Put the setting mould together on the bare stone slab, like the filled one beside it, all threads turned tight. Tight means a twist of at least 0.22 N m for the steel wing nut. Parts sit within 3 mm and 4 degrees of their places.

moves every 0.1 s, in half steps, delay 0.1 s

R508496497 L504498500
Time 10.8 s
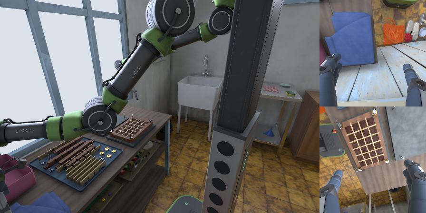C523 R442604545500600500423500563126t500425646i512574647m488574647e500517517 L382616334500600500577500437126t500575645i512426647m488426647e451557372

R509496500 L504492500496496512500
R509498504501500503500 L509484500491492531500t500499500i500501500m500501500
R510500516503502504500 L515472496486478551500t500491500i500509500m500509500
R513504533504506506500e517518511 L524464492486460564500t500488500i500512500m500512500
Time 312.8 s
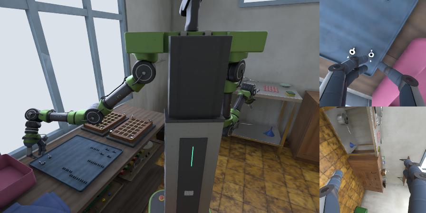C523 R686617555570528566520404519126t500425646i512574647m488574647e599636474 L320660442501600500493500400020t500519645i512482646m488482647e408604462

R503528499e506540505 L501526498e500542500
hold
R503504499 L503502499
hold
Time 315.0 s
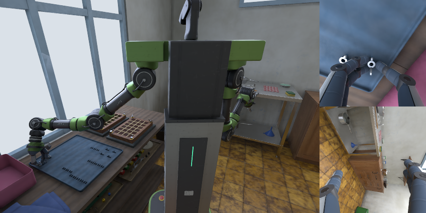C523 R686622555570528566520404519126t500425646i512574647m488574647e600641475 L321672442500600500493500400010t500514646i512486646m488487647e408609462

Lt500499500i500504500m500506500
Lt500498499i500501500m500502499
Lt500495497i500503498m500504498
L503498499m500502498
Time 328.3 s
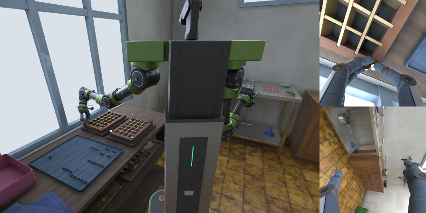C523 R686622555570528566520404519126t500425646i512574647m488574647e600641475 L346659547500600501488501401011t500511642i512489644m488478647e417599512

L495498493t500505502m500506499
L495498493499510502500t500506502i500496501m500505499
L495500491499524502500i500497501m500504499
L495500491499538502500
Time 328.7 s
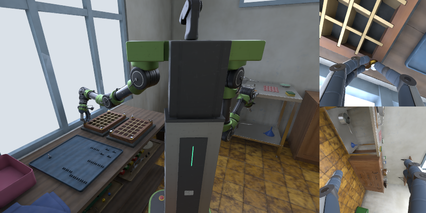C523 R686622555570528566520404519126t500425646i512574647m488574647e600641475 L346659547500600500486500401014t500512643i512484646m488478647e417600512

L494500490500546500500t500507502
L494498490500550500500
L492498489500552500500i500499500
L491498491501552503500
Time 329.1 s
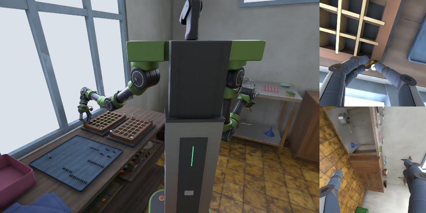C523 R686622555570528566520404519126t500425646i512574647m488574647e600641475 L347659547501600500462501407015t500513643i512483646m488478647e421606509

L490498493501552503500
L488498492501552503500
L487500494501552503500t500506502
L487500494499552502500i500501500
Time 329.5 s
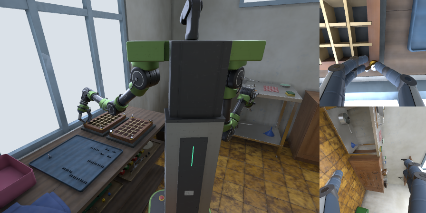C523 R686622555570528566521404519126t500425646i512574647m488574647e600641475 L347659546501600501438501422016t500513643i512482646m488478647e425612506

L487498496499552502500t500505502m500505499
L486498497501552503500
L485498499501552503500t500506502
L484498501501552503500t500508503m500503499
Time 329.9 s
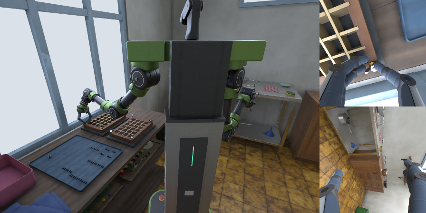C523 R686622555570528566521404519126t500425646i512574647m488574647e600641475 L347659544500600500418500442012t500511642i512483646m488480647e429617503

L485498504502552501500t500507503i500501500m500503499
L484498505502552501500t500509503i500499500m500501500
L485498508502554501500
L485498508501554503500t500512504m500499500
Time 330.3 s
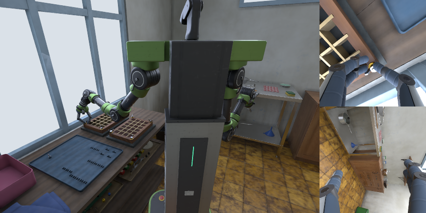C523 R686622555570528566521404519126t500425646i512574647m488574647e600641475 L346659543501600500406501467009t500509642i512483646m488482646e430620499

L486498511501552503500t500515504
L487498509501538503500t500517505
Lt500519505
Lt500520505
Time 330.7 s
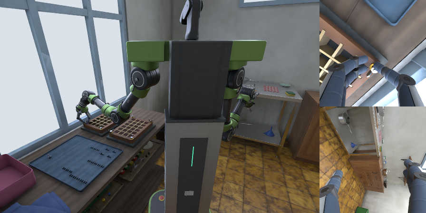C523 R686622555570528566521404519126t500425646i512574647m488574647e600641475 L345659544500600500400500491012t500511642i512482646m488481646e432622497

L491500509502506501500t500521505
Lt500521505
Lt500521505
Lt500520504
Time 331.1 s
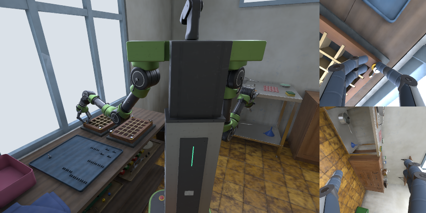C523 R686622555570528566521404519126t500425646i512574647m488574647e600641475 L345659545500600500400500493017t500516644i512482646m488481646e432622498

Lt500520504
L496502498500500500500
Lt500519503
hold
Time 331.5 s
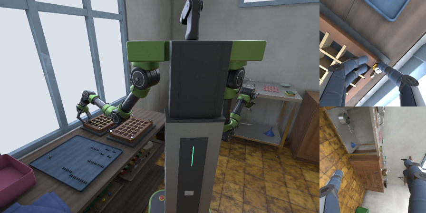C523 R686622555570528566521404519126t500425646i512574647m488574647e600641475 L346659545500600500400500493024t500523647i512482646m488481646e432622497

Lt500511501
Lt500501500
Lt500487498
Lt500484497
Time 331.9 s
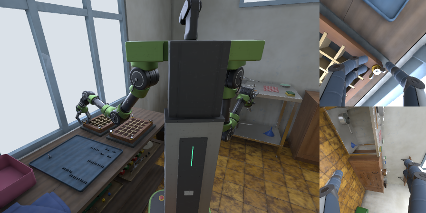C523 R685622555570528566520404519126t500425646i512574647m488574647e600641475 L345659545500600500400500493037t500536648i512482646m488481646e432622497

Lt500486497
Lt500488497
L502492501t500491498
L499482497
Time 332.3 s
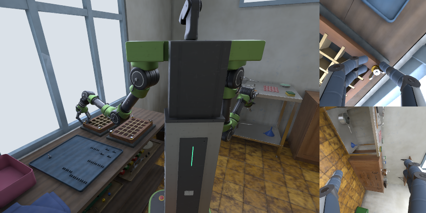C523 R686622555570528566520404519126t500425646i512574647m488574647e600641475 L345659544500600500400500493022t500520645i512482646m488481646e432622497

L497474496
L498468495t500500501
L499468497500496500500t500503501
L500470500500488500500
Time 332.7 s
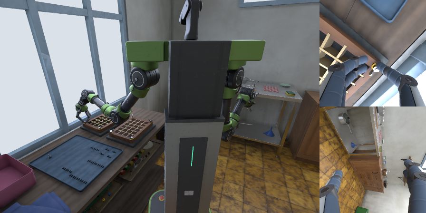C523 R686622555570528566520404519126t500425646i512574647m488574647e600641475 L344655544500600501400500493018t500517645i512482646m488481646e431621498

L498474504500468500500
L498480508500444500500
L496486512500420500500
L496492513500404500500
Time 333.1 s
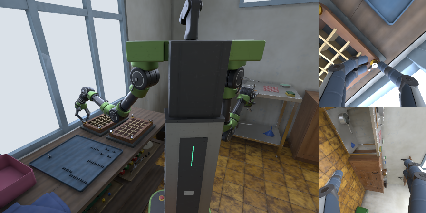C523 R686622555570528566520404519126t500425646i512574647m488574647e600641475 L344652545500600501404500473020t500519645i512482646m488481646e428617502

L496498513498400499500
L496504513497404501500
L496506509497424501500
L497506505499448502500
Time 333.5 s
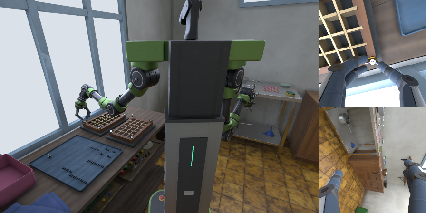C523 R686622555570528566520404519126t500425646i512574647m488574647e600641475 L343652548500600500433500426020t500519645i512482646m488481646e422607509

L499504502499470502500
hold
hold
hold
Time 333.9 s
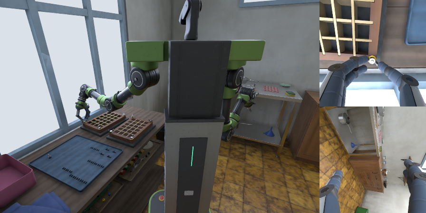C523 R686622555570528566520404519126t500425646i512574647m488574647e600641475 L343653548500600500447499415020t500519645i512482646m488481646e420604510

hold
hold
hold
L503498499
L502498501
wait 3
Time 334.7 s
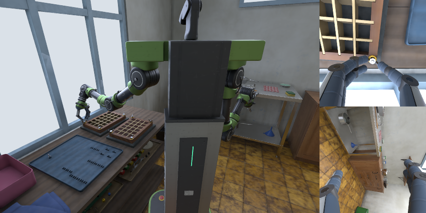C523 R686622555570528566520404519126t500425646i512574647m488574647e600641475 L343653549500600499447499415020t500519645i512482646m488481646e420604511

L502506496501506498500
L502514496501510498500
L502522496500514500500
L502524496502514501500
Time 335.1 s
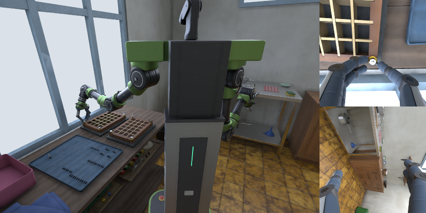C523 R686622555570528566520404519126t500425646i512574647m488574647e600641475 L343655549500600500443500418020t500519645i512482646m488481646e420605510

L502522496502512501500
L502518496500510500500
L500510496500518500500
L499504497500532500500
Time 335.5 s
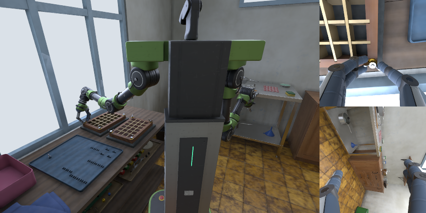C523 R686622555570528566520404519126t500425646i512574647m488574647e600641475 L343659549500600500437500422021t500519645i512482646m488481646e422607509

L500500496500542500500
L499498497500548500500t500501500
L499498497500550500500
L499498497502550501500
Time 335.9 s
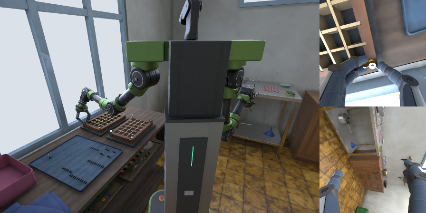C523 R686622555570528566520404519126t500425646i512574647m488574647e600641475 L342659548501600500420500440021t500520645i512482646m488481646e424611506

L499498497502542501500m500501501
L499498497502532501500
L499498497500524500500
L501498498500498500500
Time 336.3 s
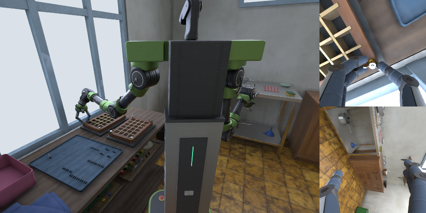C523 R686622555570528566520404519126t500425646i512574647m488574647e600641475 L342659548500600500410501456021t500520645i512482646m488481647e426614504

hold
hold
Lt500500501
hold
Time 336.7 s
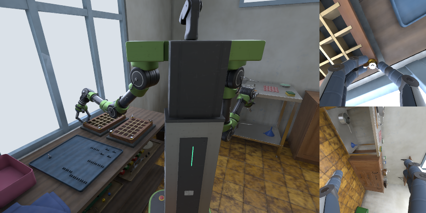C523 R686622555570528566520404519126t500425646i512574647m488574647e600641475 L342658548500600500412501452021t500520646i512482646m488481647e426614505

hold
L501500498500510500500m500501499
L499500497499518502500
L499502497499524502500t500501500
L497502496499528502500
L497502496500536500500
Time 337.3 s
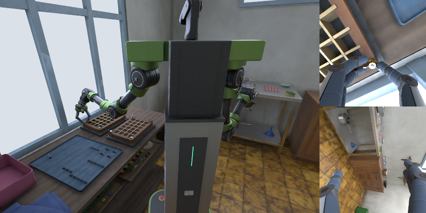C523 R686622555570528566520404519126t500425646i512574647m488574647e600641475 L342659548500600500409500459021t500519646i512482646m488481647e427615504

L497500496500544500500t500501500
L499500497500540500500m500502500
L499500497500534500500
L499500497500526500500
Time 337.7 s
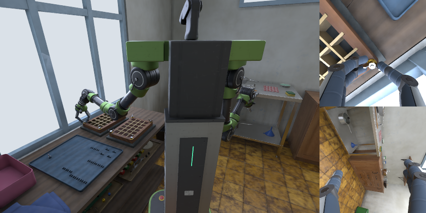C523 R686622555570528566520404519126t500425646i512574647m488574647e600641475 L342659548500600500402500478021t500519646i512482646m488481647e428617501

L499500497500522500500t500501500m500502500
L499500497500520500500
L499500497500520500500m500503499
hold
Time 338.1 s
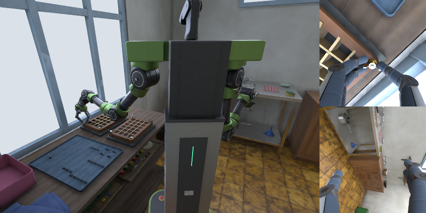C523 R686622555570528566520404519126t500425646i512574647m488574647e600641475 L342659548500600500401500489021t500519646i512482646m488481647e428618500

hold
Lt500501500
hold
hold
L501500498500490500500t500504500i500497501m500500499
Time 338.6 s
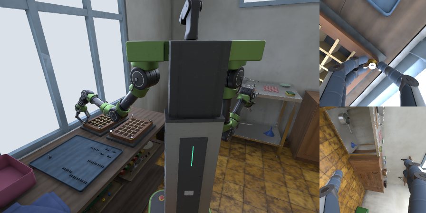C523 R686622555570528566520404519126t500425646i512574647m488574647e600641475 L342659548500600500400500492021t500520645i512482646m488481646e428618500

L501498498500476500500t500505500m500499500
L501490498500476500500
L501482498t500504500i500499500m500499500
L501474498m500499500
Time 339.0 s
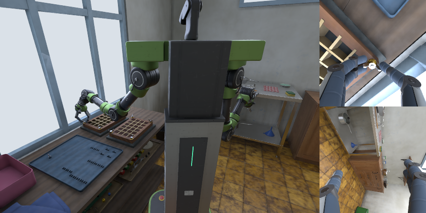C523 R686622555570528566520404519126t500425646i512574647m488574647e600641475 L341658548500600500402500481027t500524645i512479647m488480646e428617501

L502470496t500497500i500503500m500502500
L500466491500498500500t500496500
L496466480500496500500
L491474455500490500500i500503499m500502500
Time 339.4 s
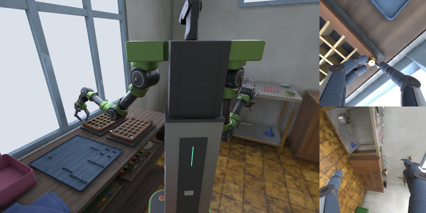C523 R686622555570528566520404519126t500425646i512574647m488574647e600641475 L341653547500600500402500479022t500521645i512482647m488481646e427617501

L485486426500484500500t500492497i500507497m500507498
L479494389500476500500t500498499i500502499m500502499
L472496362500468500500t500494498i500504498m500505498
L467498341500464500500t500503502i500496501m500497501
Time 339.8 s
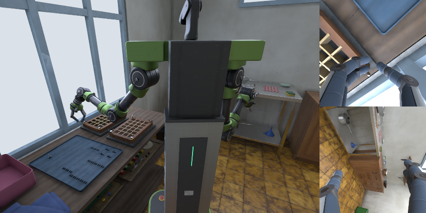C523 R686622555570528566520404519126t500425646i512574647m488574647e600641475 L338651531500600500405500468014t500517644i512486645m488485645e426619495

L465498331500462500500
L465500327500460500500t500503502i500496502
L465504327500460500500i500498501m500498501
L465518327497460501500
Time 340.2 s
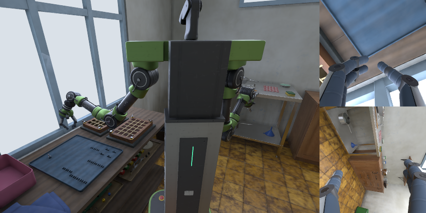C523 R686622555570528566520404519126t500425646i512574647m488574647e600641475 L332652503500600501415500447019t500519645i512482647m488483646e424622484

L465532327497460501500
L466548329498462499500
L465556336500462500500
L470554354500466500500
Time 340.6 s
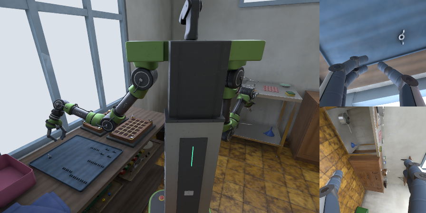C523 R686622555570528566520404519126t500425646i512574647m488574647e600641475 L326659475501600500429501430020t500519646i512482647m488482647e421621473

L474544376499472502500
L483526412499480502500
L492512445499488502500
L496504471
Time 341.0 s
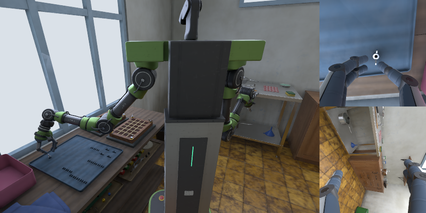C523 R686622555570528566520404519126t500425646i512574647m488574647e600641475 L322665458500600500439500421020t500519646i512482647m488482647e419620467

hold
hold
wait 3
L502504501
L502510501
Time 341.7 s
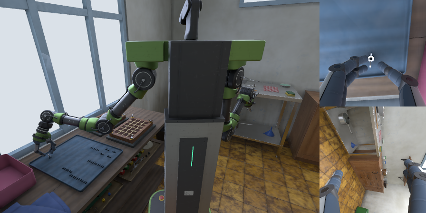C523 R686622555570528566520404519126t500425646i512574647m488574647e600641475 L322665457500600500440500420020t500519646i512482647m488482647e418620467

L503518499
L503524499
L503526499500498500500
L501526498
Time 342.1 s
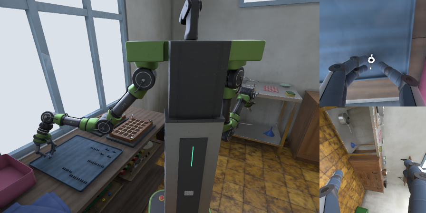C523 R686622555570528566520404519126t500425646i512574647m488574647e600641475 L322668457500600500440500420020t500519646i512482647m488482647e419620467

L501520498
L501512498
hold
hold
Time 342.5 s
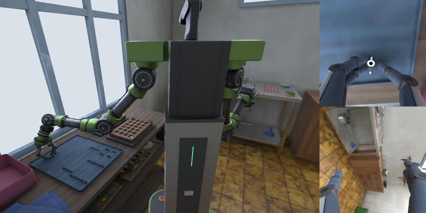C523 R686622555570528566520404519126t500425646i512574647m488574647e600641475 L322672457500600500440500420020t500519646i512482647m488482647e419620467

hold
Lt500495500i500505500m500505500
hold
Lt500495500i500505500m500505500
Lt500495500i500505500m500505500
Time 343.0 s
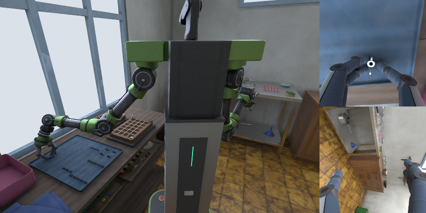C523 R686622555570528566520404519126t500425646i512574647m488574647e600641475 L322672457500600500440500420012t500515646i512486647m488486647e419620467

Lt500495500i500505500m500505500
Lt500499500i500502500m500506500
Lt500497499i500502499m500502499
Lt500494497i500504498m500504498
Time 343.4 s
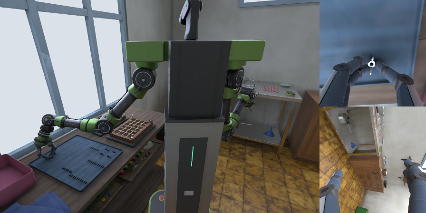C523 R686622555570528566520404519126t500425646i512574647m488574647e600641475 L322672457500600500440500420008t500514646i512488647m488489648e419620467

Lt500494497m500502498
L501492498t500494498m500504499
L503486499
L501482498m500505499
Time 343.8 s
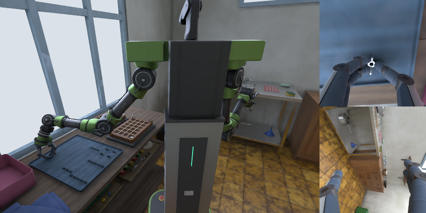C523 R686622555570528566520404519126t500425646i512574647m488574647e600641475 L322672457500600500440500420007t500512645i512488647m488488647e419620467

L503486499
L501490498
hold
hold
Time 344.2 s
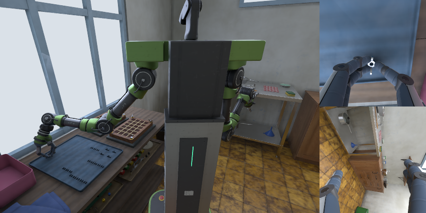C523 R686622555570528566520404519126t500425646i512574647m488574647e600641475 L322670457500600500440500420006t500512646i512488647m488489647e419620467

hold
hold
hold
L502498496
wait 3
L505484507500504500500
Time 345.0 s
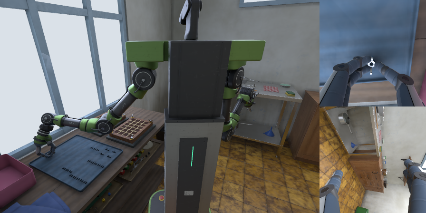C523 R686622555570528566520404519126t500425646i512574647m488574647e600641475 L322670457500600500440500420006t500512646i512488647m488489647e419620467

L509468522500508500500
L520438554500518500500
L533416587500528500500
L546410625500540500500
